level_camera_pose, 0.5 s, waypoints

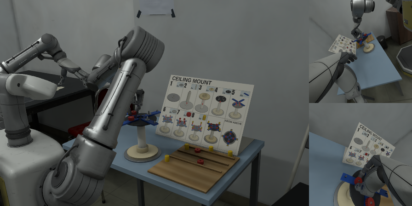R -108 429 1210, 0 100 0, 88 0 47, 7, tips 16 34 133, 18 66 135, 7 49 68, -11 46 60. L -411 377 1430, 0 100 0, -93 0 38, 104, tips 6 35 118, 25 -136 118, 7 -137 118, -12 -138 114. Base. Camera 611, -1 31 95, 100 5 0
R473607553500600500588500547007t500500500i500500500m500500500r500500500 L397594608500600500407500538104t500500500i500500500m500500500r500500500 B500500500

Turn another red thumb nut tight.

R473607553500600500595500532000t507541480i506461478 L397594607500600499408500539104r500501501
